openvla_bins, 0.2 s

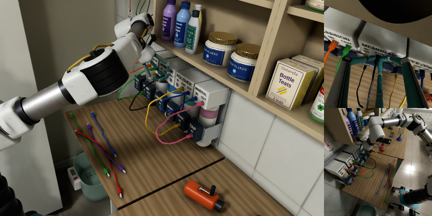R 8 -140 1158, 47 49 73, 41 61 -68, 7, tips 0 -14 197, 7 6 196, 1 7 193. Base. Camera 780, 8 -84 -54

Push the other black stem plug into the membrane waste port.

124 129 127 128 128 128 54 128 128 128 128 128 128 128 128 128 128 128 128
